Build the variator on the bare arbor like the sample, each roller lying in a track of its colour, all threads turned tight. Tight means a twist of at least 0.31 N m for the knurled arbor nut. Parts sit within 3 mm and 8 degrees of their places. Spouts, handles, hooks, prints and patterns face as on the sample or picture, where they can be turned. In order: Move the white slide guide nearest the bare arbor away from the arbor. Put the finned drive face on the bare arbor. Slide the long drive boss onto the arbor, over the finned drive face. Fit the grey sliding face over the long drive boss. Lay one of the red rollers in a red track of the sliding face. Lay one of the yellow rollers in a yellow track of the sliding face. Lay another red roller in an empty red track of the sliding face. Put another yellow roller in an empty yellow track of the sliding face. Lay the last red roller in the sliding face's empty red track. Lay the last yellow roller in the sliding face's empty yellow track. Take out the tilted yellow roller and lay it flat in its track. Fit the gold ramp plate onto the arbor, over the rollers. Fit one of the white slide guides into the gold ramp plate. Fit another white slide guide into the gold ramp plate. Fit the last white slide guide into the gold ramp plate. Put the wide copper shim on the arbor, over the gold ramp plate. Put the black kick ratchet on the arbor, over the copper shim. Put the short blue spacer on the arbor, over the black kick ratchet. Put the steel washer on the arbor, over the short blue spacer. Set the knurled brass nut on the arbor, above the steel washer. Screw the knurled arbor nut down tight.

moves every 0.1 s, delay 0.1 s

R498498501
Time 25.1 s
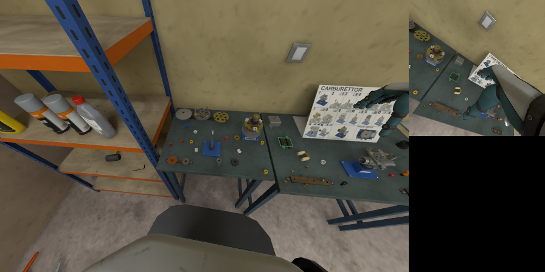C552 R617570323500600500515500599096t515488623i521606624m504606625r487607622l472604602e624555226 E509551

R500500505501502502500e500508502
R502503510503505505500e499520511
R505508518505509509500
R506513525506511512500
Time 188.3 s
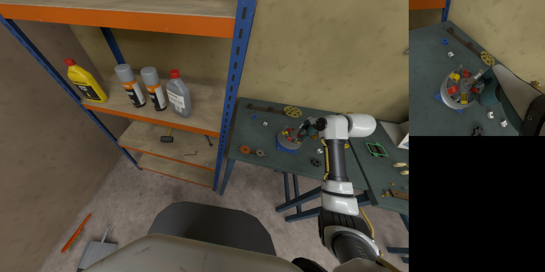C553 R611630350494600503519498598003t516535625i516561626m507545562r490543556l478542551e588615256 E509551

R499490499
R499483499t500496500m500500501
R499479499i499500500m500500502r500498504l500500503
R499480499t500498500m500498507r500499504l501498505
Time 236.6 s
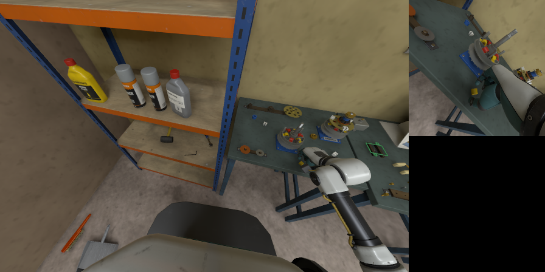C553 R609647324515598509498491600021t515522625i515572626m506544574r490540566l479539559e598611217 E509551

R497499500496488493500
hold
R499498500500499499500
hold
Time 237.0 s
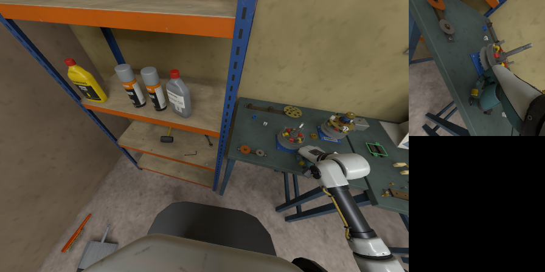C553 R609648324525597506478500598021t515522625i515572626m506544574r490540566l479539559e597613220 E509551

hold
R499499500500495500500
R500499499500490500500
R501498498499486499500
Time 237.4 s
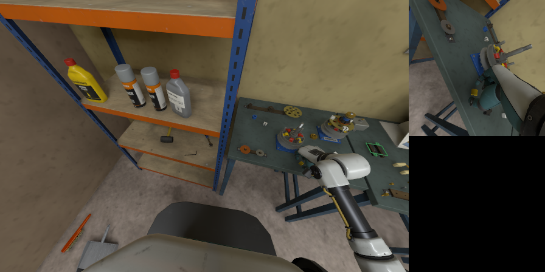C553 R609648324525597507475500597021t515522625i515572626m506544574r490540566l479539559e598612220 E509551

R500498498500487500500
R499498500500491500500
hold
hold
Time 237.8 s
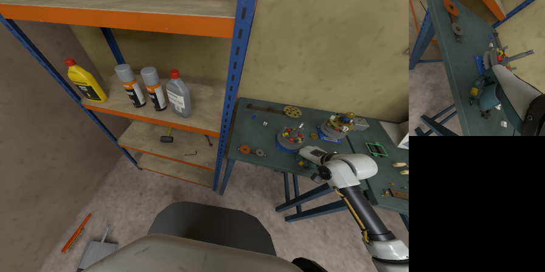C553 R609648324524597510461500592021t515522625i515572626m506544574r490540566l479539559e603606218 E509551

hold
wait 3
R499499501
hold
hold
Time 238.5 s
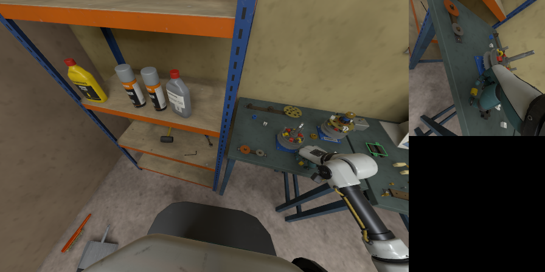C553 R609648324524597510461500592021t515522625i515572626m506544574r490540566l479539559e603607219 E509551

hold
Rt500506500i500494500
hold
Rt500506500i500494500
Rt500505500i500494500
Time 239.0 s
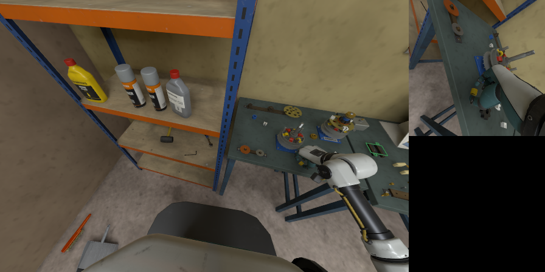C553 R609648324524597510461500592014t515527625i515567626m506544574r490540566l479539559e603607219 E509551

Rt500505500i500494500
Rt500505500i500494500
Rt500505500i501494500
Rt500505500i501494500
